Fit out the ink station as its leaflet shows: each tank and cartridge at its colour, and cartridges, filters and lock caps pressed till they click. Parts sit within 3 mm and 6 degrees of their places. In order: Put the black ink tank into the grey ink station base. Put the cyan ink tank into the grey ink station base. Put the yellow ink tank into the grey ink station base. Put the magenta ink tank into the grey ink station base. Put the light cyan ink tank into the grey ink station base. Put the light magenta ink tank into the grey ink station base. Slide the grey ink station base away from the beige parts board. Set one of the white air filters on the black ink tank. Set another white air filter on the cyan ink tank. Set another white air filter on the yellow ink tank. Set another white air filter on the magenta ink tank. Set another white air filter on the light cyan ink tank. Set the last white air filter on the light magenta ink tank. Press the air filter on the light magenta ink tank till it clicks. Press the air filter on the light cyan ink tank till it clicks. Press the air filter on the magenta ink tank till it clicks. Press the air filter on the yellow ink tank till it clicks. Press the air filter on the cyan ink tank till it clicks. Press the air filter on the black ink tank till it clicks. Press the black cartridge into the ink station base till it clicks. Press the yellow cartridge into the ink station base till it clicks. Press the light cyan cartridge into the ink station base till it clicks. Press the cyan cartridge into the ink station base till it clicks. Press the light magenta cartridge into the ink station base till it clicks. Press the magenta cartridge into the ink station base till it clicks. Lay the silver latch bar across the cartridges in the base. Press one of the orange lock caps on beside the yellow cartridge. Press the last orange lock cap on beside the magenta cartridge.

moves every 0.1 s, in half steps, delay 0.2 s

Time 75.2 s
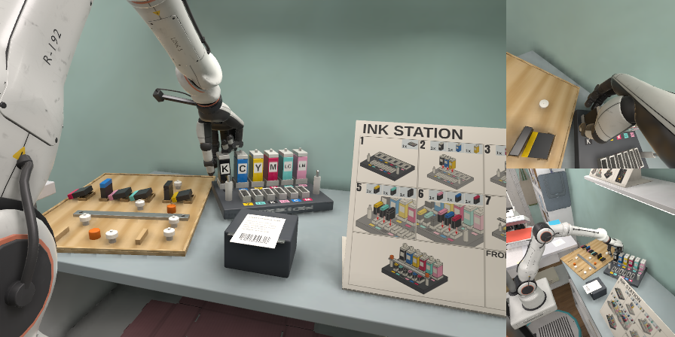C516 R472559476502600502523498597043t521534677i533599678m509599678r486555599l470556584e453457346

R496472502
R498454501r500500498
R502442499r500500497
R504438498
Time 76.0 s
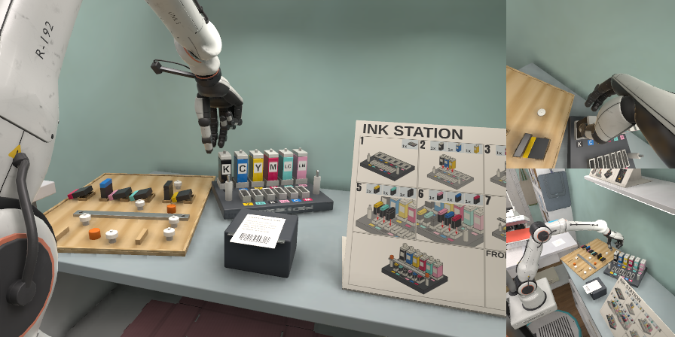C516 R471540476501600501523498597044t521534677i533599678m509599677r486555596l470556584e452454342

R556482487498512501500r500501498
R585498482498518501500
R603502477498522501500
R609502476498522501500
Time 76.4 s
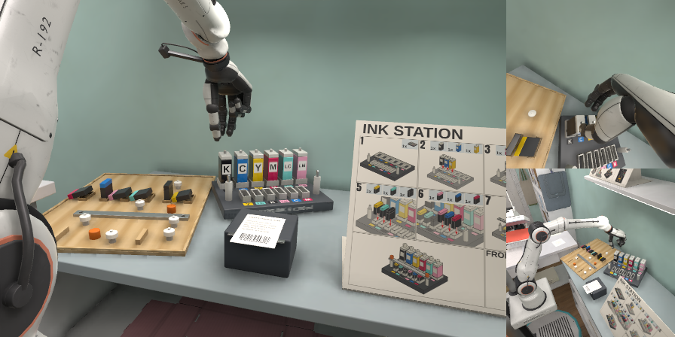C516 R479534475501600501529499596044t521534677i533599678m509599677r486556595l470556584e453453341

R609504476500522500500
R607508477500524500500
R609510476499524498500
R611516475499524498500
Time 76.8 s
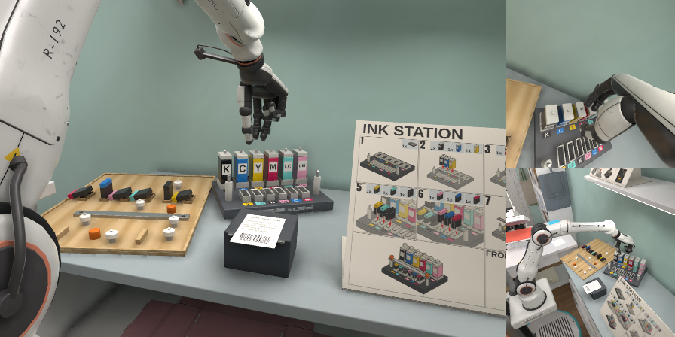C516 R503536470500600500545500589044t521534677i533599678m509599677r486557594l470556584e459454341

R607522477499522498500
R603530477499522498500
R597538480499522498500
R580538482501518497500
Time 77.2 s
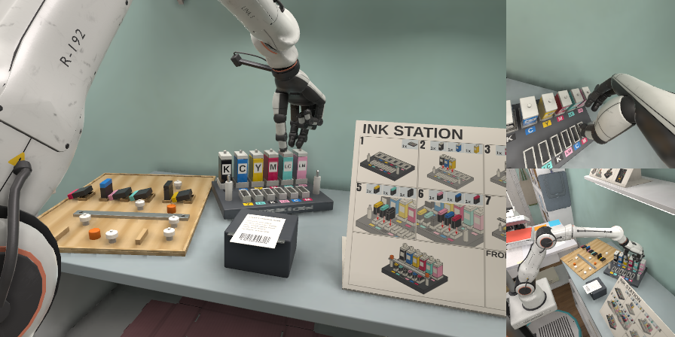C516 R526540465499600499560501580044t521534677i533599678m509599677r486557594l470556584e466457343

R563534486501514497500
R540530491
R516530496
R501520497501502497500
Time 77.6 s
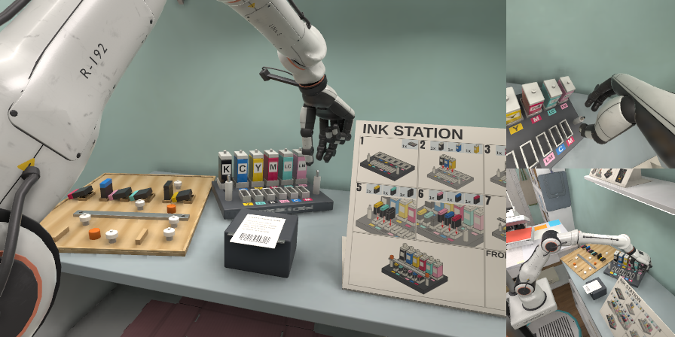C516 R543549461499600499569502572044t521534677i533599678m509599677r486557594l470556584e474463347

R496508497
R497500499
hold
hold
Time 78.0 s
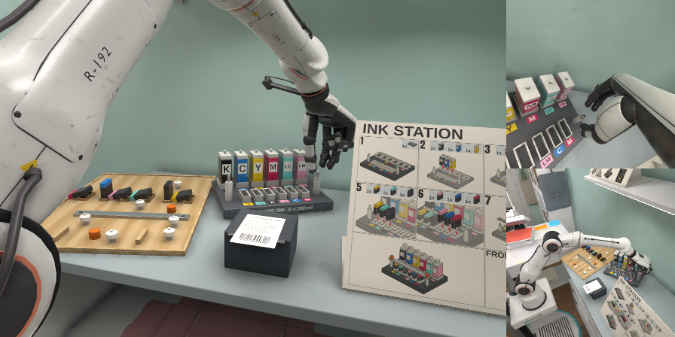C516 R544552461499600499570501571044t521534677i533599678m509599677r486557594l470556584e474463347

R499500498t500501500
R497514499499498498500t500506500i500495500m500496500
R496528502501498497500
R498536501t500505500i500495500m500496500
R500534500t500505500i500495500m500496500
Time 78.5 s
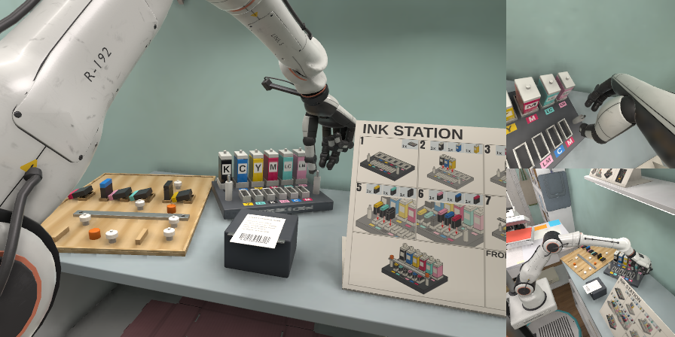C516 R543554461500600499570501572039t521537677i533597678m509597678r486557594l470556584e474464348

R499528498t500505500i500495500m500496500
R498518496i500495500m500496500
R499508498t500505500i500495500m500496500
Rt500505500i500495500m500496500
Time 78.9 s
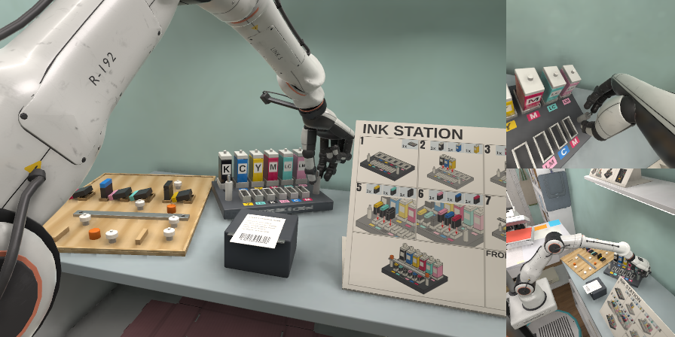C516 R543561462501600499570500572026t522544677i533590678m509592678r486557594l470556584e475465349

Rt500505500i500495500m500496500
Rt500505500i500495500m500496500
Rt500500499i500495500m500496500
Ri500495500m500496500
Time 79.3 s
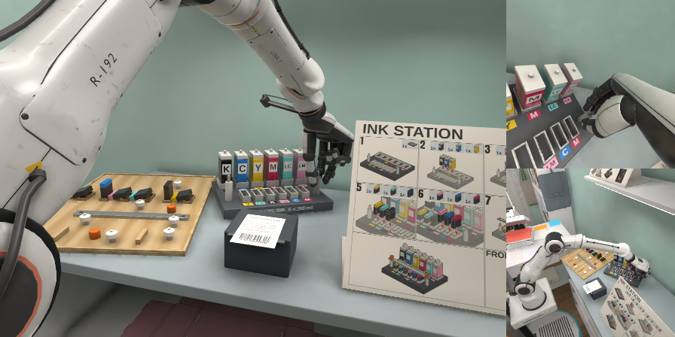C516 R543562462501600499570500572018t522548677i533585678m509588678r486557594l470556584e475465349

Ri500494500m500496500
R501498497i500500499m500496500
R503498496i500501499m500496500
R506498495499502498500t499500500m500495500
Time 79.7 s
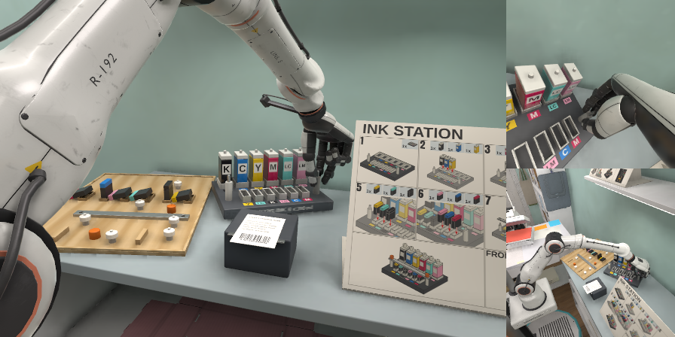C516 R543562462501600500570500572013t522547676i534580679m509582678r486557594l470556584e475465349

R512498492499504498500m500495500
R518498491500504500500m500495500
R523498488500504500500t501506499i499497499m500498499
R525496487500506500500t502520494i498490497m499493496r500501497l500500497
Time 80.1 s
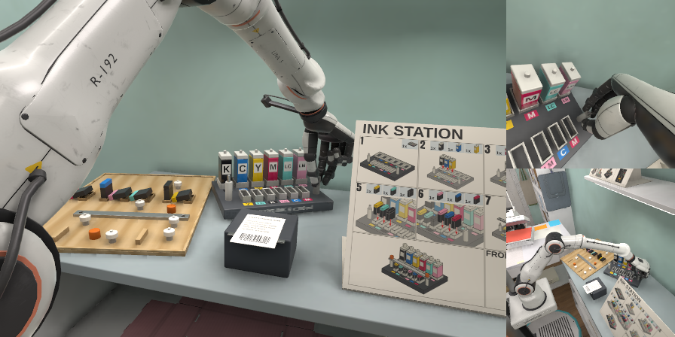C516 R545562461501600499571500570011t521547676i534582678m509576678r486557594l470556584e476465349

R527496486500508500500t504533488i497484494m498488492r500500496
R526498485500508500500t499499502i501499502m500500502r500500501l500500501
R525498483502508499500t499493504i501502502r500500502
R525496483502508499500t499495504i501500502m501502503
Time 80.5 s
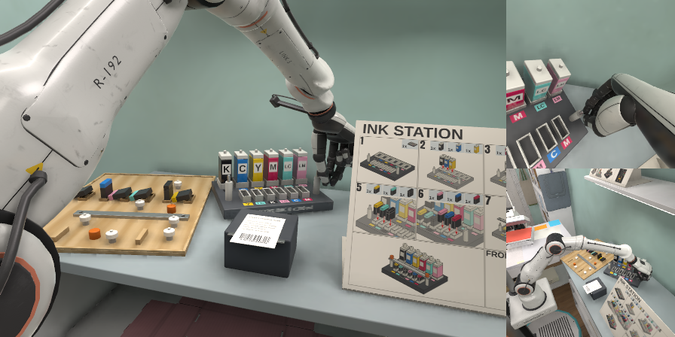C516 R551562458501600499574500567000t522561673i533574676m508571674r486557591l470556582e478466349

R525496483499508498500t500502501i500497500
R525498483499508498500t500505500
R524500481500508500500t501513496i498494498m500494497r500500498l501500499
R523498479500510500500t502526490i497488495m499488494r500500496l501500496
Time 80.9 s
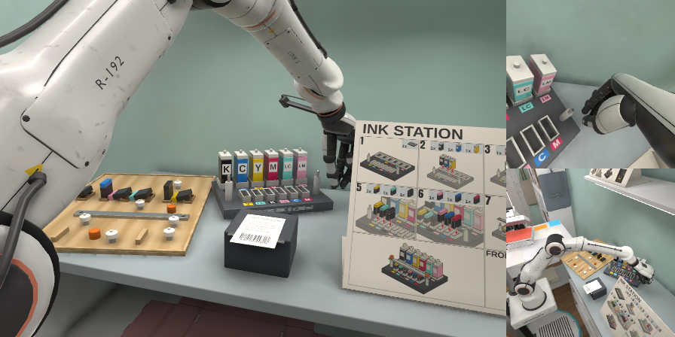C516 R556562455501600499578500563000t521555677i534575678m509573678r486557594l470556584e479466348

R522498477500510500500t503527488i497487494m499487493r500500496
R520496477500510500500t502520492i498490496m499491495r500500496l501501496
R519498475499510498500t501511495i499495498m499495497r500500496l501501496
R519498475499512498500t500503498i499499499m499499499r500500496
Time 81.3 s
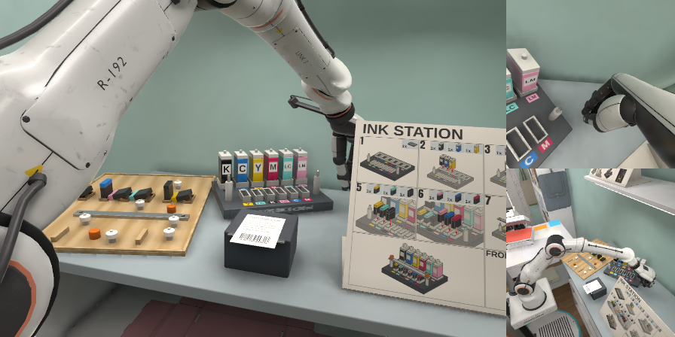C516 R562562451501600499583500557000t522561676i534572677m509571677r486557590l470556581e481466347

R514498475500512500500t500499499i500501500m499501500r500501496l500501497
R511496472500510500500r500501496l500501497
R510496470499510498500r499502498
R509498469499512498500t500501500l500500501
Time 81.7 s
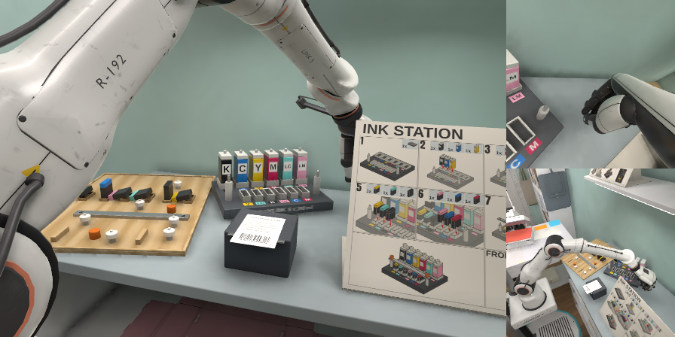C516 R566562445501600500587500549000t522559675i534573677m508572677r486557585l470557577e481465345

R504500469500512500500i500499500r499501501
R502498470500512500500r500501502
R500498473498510501500l501499501
R497498477498508501500t500502500i499499500r500500501
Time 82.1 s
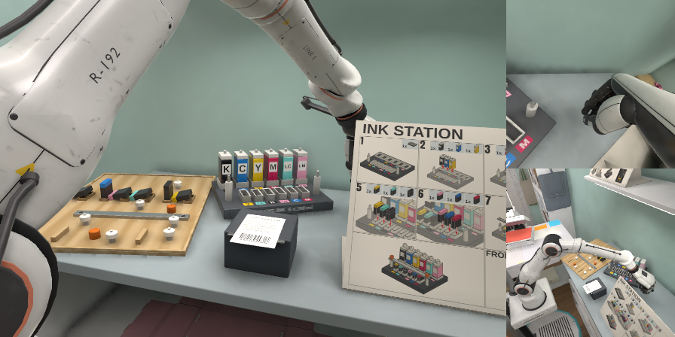C516 R568562439501600500591499541000t522559675i534574678m508572677r486558584l469558577e480462343

R498498483500506500500m501499500
R498498487
hold
Ri500498499
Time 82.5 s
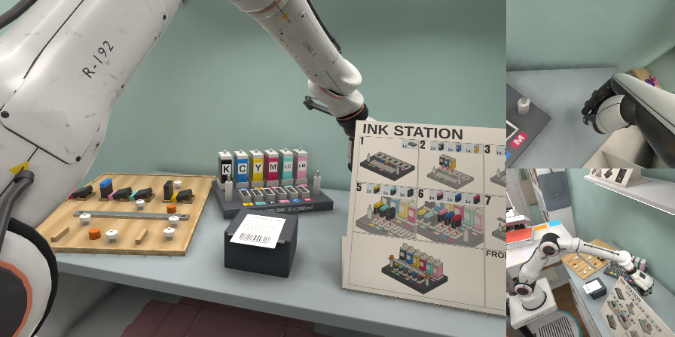C516 R568562435501600500593499536000t522559676i534574678m509573677r486558586l470557577e479461341

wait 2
Rt500500501i500503501m500498499
Rt499485504i502518505m499491490r500500501l500500501
Rt499463505i500543506m498482466r500500503l501500502
Rt497443501i493556501m498485444r500498504l500500502
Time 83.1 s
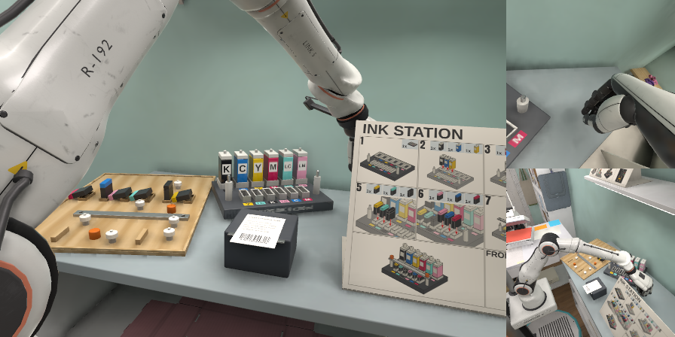C516 R568562434501600499593500536000t522558677i534575678m509572677r486558586l470557577e479461341

Rt501446497i488551495m501499445r500499507l500500502
Rt502463495i492527495m502507464r500498504l500500502
Rt501480495i493519494r500500503l500500502
Rm501502495r500500501l500500502
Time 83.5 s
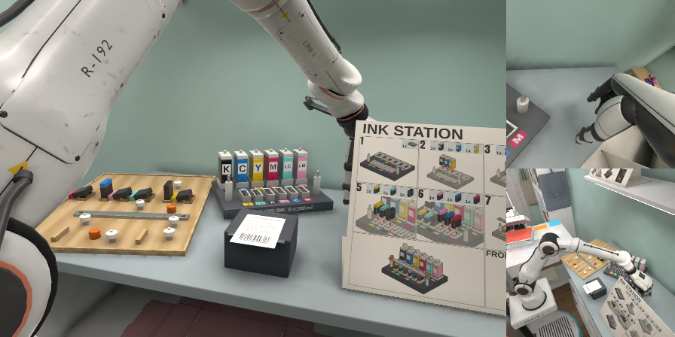C516 R567562434501600499593500536066t520504680i528629682m507555621r486557590l469557580e479461341

Rm500501499r500501501l500500502
R497488499t500507501i499492501l501499503
R497466499t500511502i500489502
R489452501497498499500t500510501i500490501
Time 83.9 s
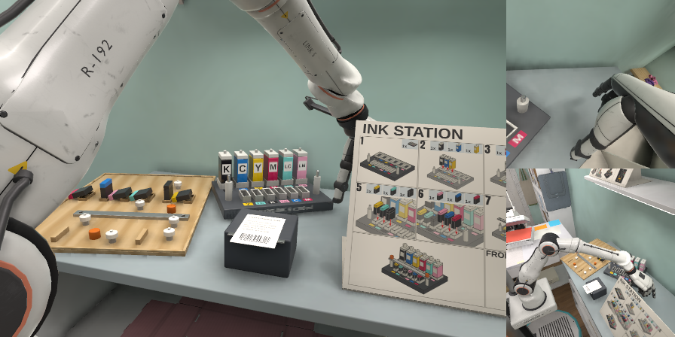C516 R567562434501600499593500536098t521485675i521648676m509562605r486557594l469557583e479461341

R473458509495490498500t500507500i500493500
R454472519491482496500t500505500i500494500
R435478526488474495500t500506500i500494500
R421478531487470493500t500506500i500493500
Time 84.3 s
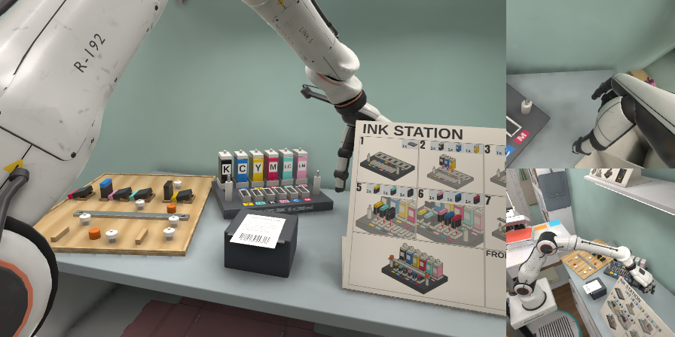C516 R564554436502600497591500541079t521498676i521634678m509562606r486557594l470556584e475458340

R415478532487468491500t500506500i500494500
R415476532487468491500t500505500i500494500
R415478532487468491500t500505500i500494500
R415480532487466491500t500505500i500494500
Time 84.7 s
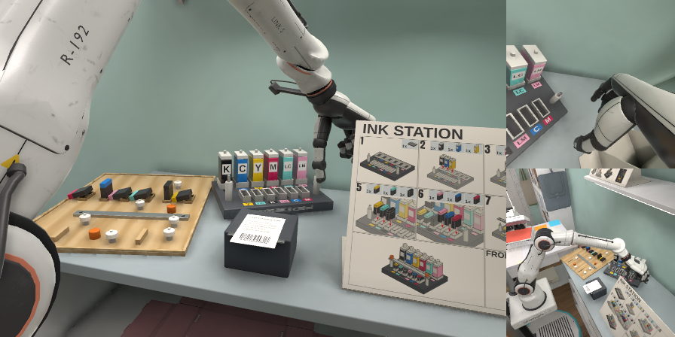C516 R547549442510599488580499560068t521505676i522626678m509562606r486557594l470556584e468455339

R416480529488468490500t500505500i500494500
R416478529490468489500t500505500i500494500
R416478529490468489500t500505500i500494500
R416480529490466489500t500505500i500495500
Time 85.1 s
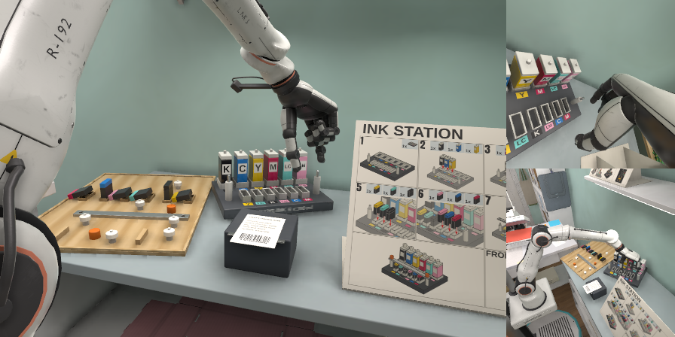C516 R530545449522596483562500578058t521510676i522618678m509562606r486557594l470556584e461453339

R414480530492466488500t500505500i500495500
R416478529494468488500t500505500i500495500
R415482527494468488500t500505500i500495500
R415486527495468487500t500505500i500495500
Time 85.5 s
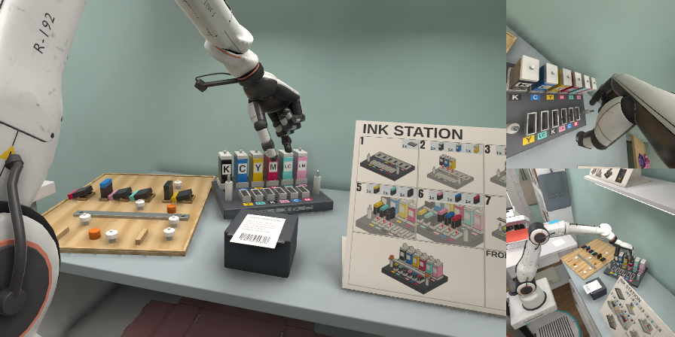C516 R512540456536592483541500591049t521516676i522612678m509562606r486557594l470556584e455452338

R419490526498468487500t500504500i500496500
R419494526498466487500t500504500i500496500
R418498524497468486500t500505500i500496500
R416504525497468486500t500505500i500496500
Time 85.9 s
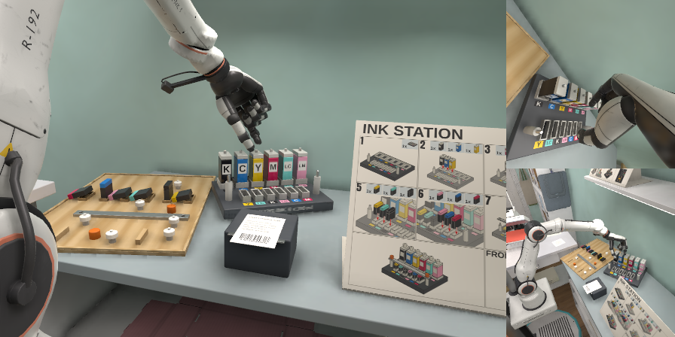C516 R495537463550586491517501599041t521522676i522606678m509562606r486557594l470556584e449451337

R416510525500466487500t500505500i500496500
R424526523503468487500t500505500i499496500
R434550520504472489500t500505500i499496500
R446574514503478492500t500504500i499496500
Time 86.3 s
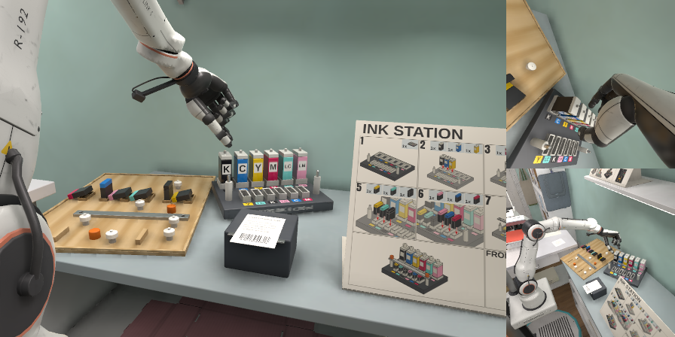C516 R477539470560580504492502600033t521528676i522602678m509562605r486557594l470556584e444451337

R464590509502484495500t500504500i500495500
R478588505501490497500t500504500i500495500
R485580501501492497500t500504500i500495500
R491560500t500504500i500495500
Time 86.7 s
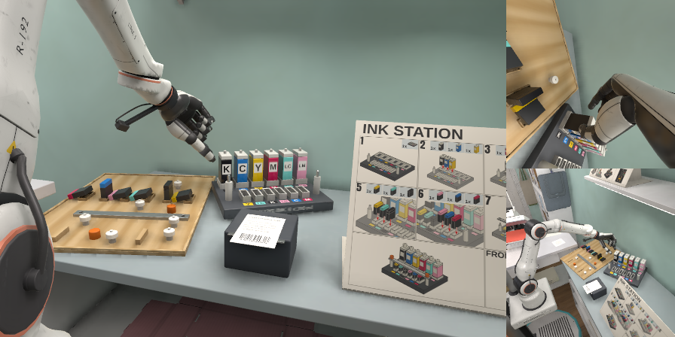C516 R467555474565575513478502597025t521533676i521597678m509562605r486557594l470556584e442455344

R496544497t500504500i500495500
R499526498501498502500t500504500i500495500
Rt500504500i500495500
R503500496t500504500i500494500
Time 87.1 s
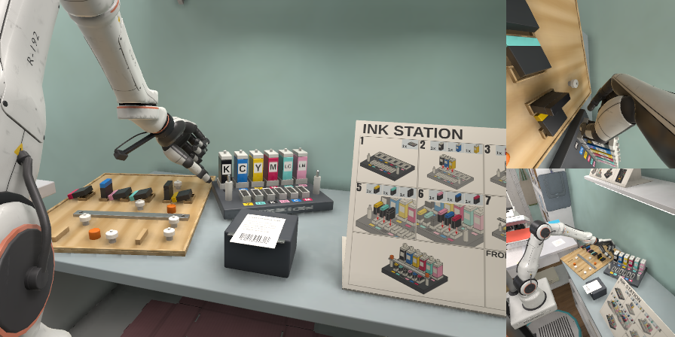C516 R464567475565574515475502597018t522538677i522592678m509562605r486557594l470556584e441458349

Rt499504500i500494500
Rt500504500i501494500
R502498499t500504500i501494500
Rt500505500i501494500
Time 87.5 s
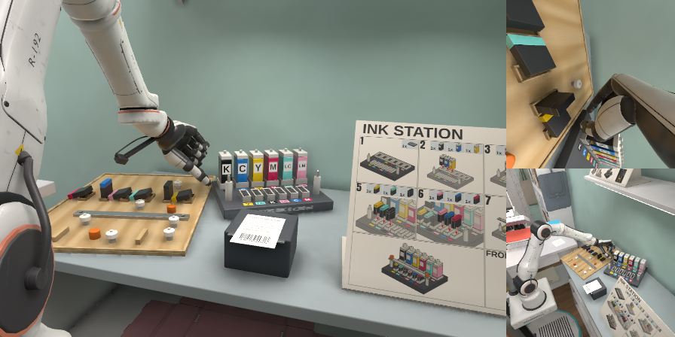C516 R464568475565575516475502597011t522542677i522586678m509562606r486557594l470556584e441458348

Rt500505500i500494500
Rt500505500i501494500
Rt500505500i501495500
Rt500505500
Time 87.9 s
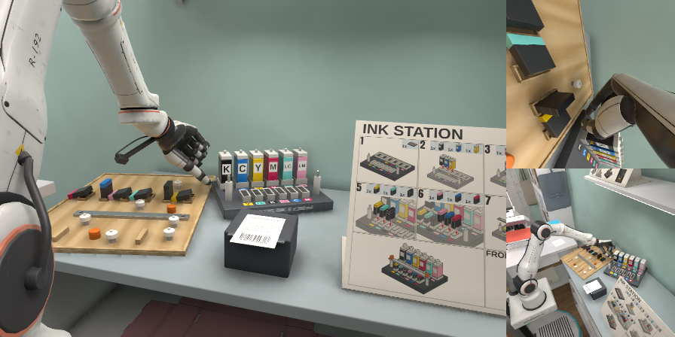C516 R464568475565575516475502597000t522548677i523578679m509562606r486557594l470556584e441458349

Rt500505500i500498499
Rt500505500
Rt500505500
Rt500505500
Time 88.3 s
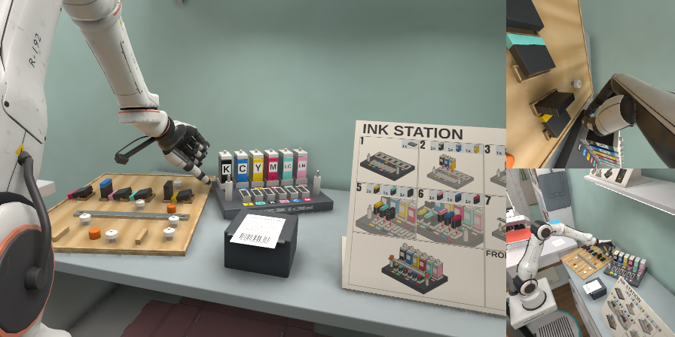C516 R464568475565575516475502597000t522554677i524573678m509562606r486557594l470556584e441458349

R504498498t500507498i501493498m500500499r500500499l500500499
Rt500504498i501494498m500499495r500500496l501500496
Ri501494499
Rt500503499m500500495r500500496l501501496
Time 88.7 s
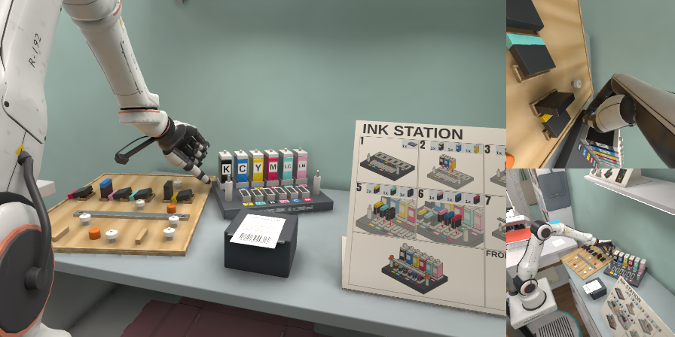C516 R465568475565575516475502597000t521557677i524575678m509562605r486557593l470556584e441458349

Rm500500496r500501496l500501497
Rt500505499m500501497
R501504497502500499500t500505498i500498499
R499514498i500499499m500501500r499501500l500500501
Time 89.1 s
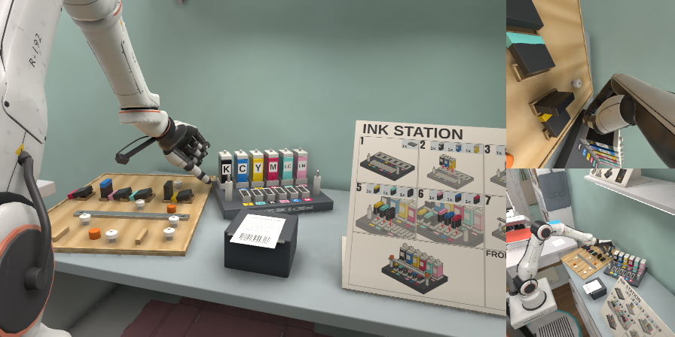C516 R465568475565575516475502597000t521555677i524572678m509561598r486558588l470557579e441458349

R502518499502498499500t500504499i500500499m500500502r499500501
R506516499m500500503r500500503l501499503
R509510500m500500503l501499502
R509504500t500505499i500503501m500500503r500500502l501499502
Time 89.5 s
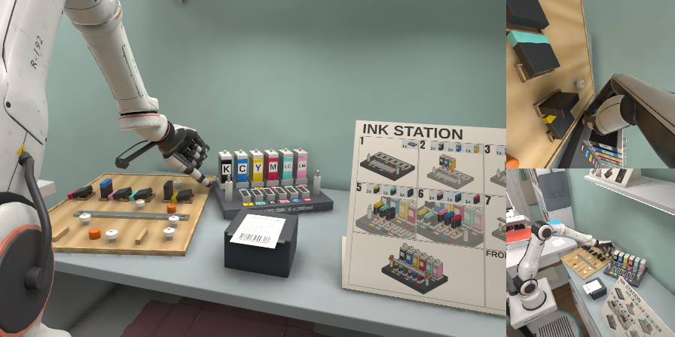C516 R465571475565574517474501597000t521554677i524571678m509562599r486558588l469557579e441459350

R510500502500502500500t500504499r500500502l500500502
R515498503t500505498i500502500m500500502
R520498508502504499500t500514495i502491496m500500501
R524498512502506499500t500522492i503483493m500500497r500500497l501500498
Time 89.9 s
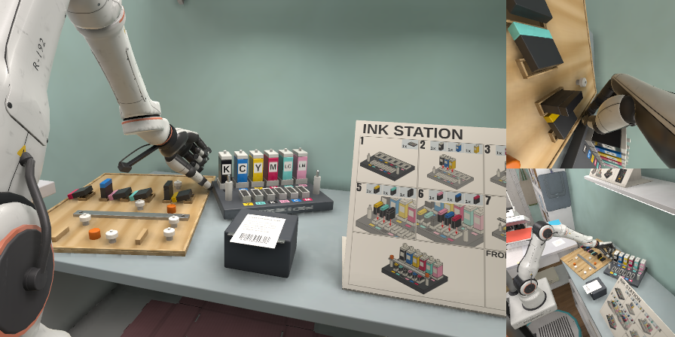C516 R466572476565574516475501597000t523555677i524573678m509562602r486558591l470556582e442460351

R531500516500506500500t499525490i504482491m500500495r500500496l501501496
R536500518500506500500r500500496
R539500519502508499500m500500496r500500496l500501497
R538508517501508497500t494534483i493476486m500500496r499501496l500501497
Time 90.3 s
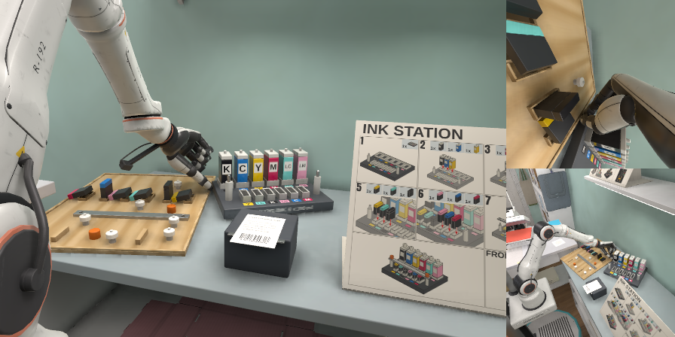C516 R468571478566574514479501598000t531555677i533570678m509562599r486558588l470557580e442461353

R539510516501506497500t493531486i491481490m500500496r499501496l500501497
R542508517503504496500t493532484i495476487m501500496r500501496l500501497
R539498511503504496500t500532485i506469484m501500496r500501496l500501497
R524498503501504497500i508468484m500501496r500501496l500501497
